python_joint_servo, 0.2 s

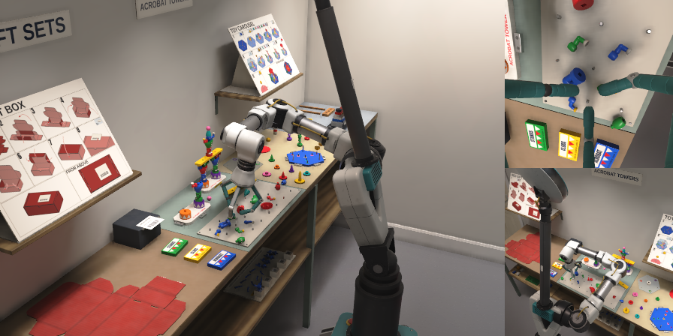R joints 122 15 -87 106 -88 91 116, 505 96 40, 21 5 -98, -89 41 -17, 29, tips 0 -21 168, 18 10 167, -18 10 167. Torso joints 128. Camera -229 1682 1002, 35 -84 -40, -92 -39 0
arm.servo_j([2.131, 0.258, -1.514, 1.848, -1.534, 1.581, 2.017])
arm.gripper.move(0.029)
arm.move_thumb(0.000, -0.021, 0.168)
arm.move_index(0.018, 0.010, 0.167)
arm.move_middle(-0.018, 0.010, 0.167)
torso.move(0.128)

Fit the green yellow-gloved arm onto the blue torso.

arm.servo_j([2.072, 0.235, -1.516, 1.780, -1.443, 1.587, 2.113])
arm.gripper.move(0.028)
arm.move_index(0.017, 0.010, 0.167)
